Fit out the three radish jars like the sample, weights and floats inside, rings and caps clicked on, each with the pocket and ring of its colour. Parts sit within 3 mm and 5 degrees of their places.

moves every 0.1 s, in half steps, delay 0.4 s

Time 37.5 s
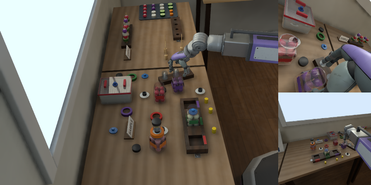C539 R528735572500600500423500563063t515508622i523587623m507587623r492531578l482532570e576686552

R500512500t500507500i500490500m500489500
R500504500t500495499i500499500m500498499
R502504500t500507498i500498500m500494498r500500498l501500499
Rt501519495i499492499m499489496r500499496l501499496
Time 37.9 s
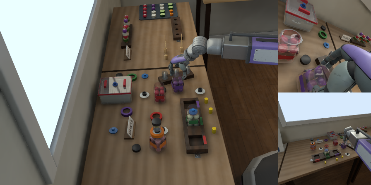C539 R528740572500600500422500563048t515516622i523579623m507579623r492531578l482532570e576689552

R502500500t502527493i499486498m499484495l502499496
Rt502525493r500499496l502499496
Rt502528492i499483497m500481495r500499496l502500496
Rr500499496l501499496
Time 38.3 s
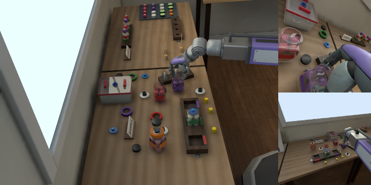C539 R528741573500600500422500563044t515516622i524576623m506576623r492531577l482532569e576691552

Rt501529491i498484497r500499496l501499496
R502498502r500499496l500499496
R502488500i498485497r500499496
R503474495r500499496l500500498
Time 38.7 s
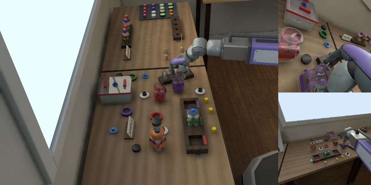C539 R528741572500600500422500563042t516517622i524574623m506574623r492530572l484531563e576691552

R508454476500502498500
R513440453497504494500r500500497l500501499
R520440423495508493500
R527452403492510491500
